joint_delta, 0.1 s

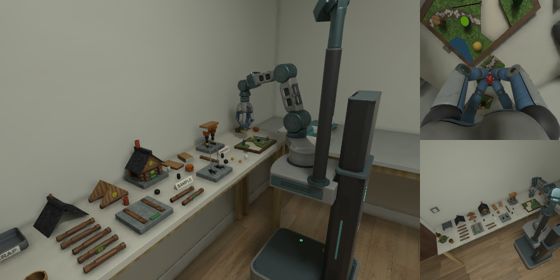R joints 56 -47 12 102 0 66 -14, 518 -195 99, 1 0 -100, 100 9 1, 16, tips 0 -18 156, 17 0 157, 0 17 157, -18 0 157. Torso joints 531. Base. Camera -292 1153 562, 60 -73 -34, -78 -62 -4

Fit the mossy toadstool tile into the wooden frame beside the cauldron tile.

R543408467541505499365485t500510495i482500491m500484491r518500491 T501 B500500500
